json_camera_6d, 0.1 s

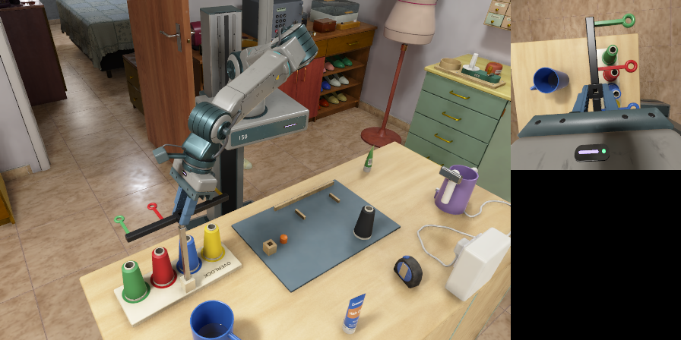R -165 101 840, -33 88 35, -59 -48 65, 24. Base. Camera 839, 3 -82 -58
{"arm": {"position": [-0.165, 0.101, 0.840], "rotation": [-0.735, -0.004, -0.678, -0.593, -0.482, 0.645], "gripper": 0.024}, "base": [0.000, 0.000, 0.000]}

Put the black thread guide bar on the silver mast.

{"arm": {"position": [-0.165, 0.110, 0.847], "rotation": [-0.734, -0.004, -0.679, -0.594, -0.482, 0.644], "gripper": 0.000}, "base": [0.000, 0.000, 0.000]}
